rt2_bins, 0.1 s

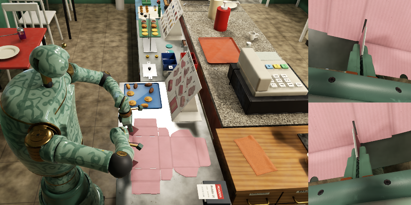R 389 -92 877, 20 -1 -98, -6 -100 0, 2. L 406 138 878, 20 -3 -98, -6 -100 2, 2. Base. Camera 393 -971 2045, 9 75 -66, 99 -10 3

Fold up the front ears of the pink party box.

0 133 128 128 130 149 129 254 132 128 128 130 147 128 254 128 128 128
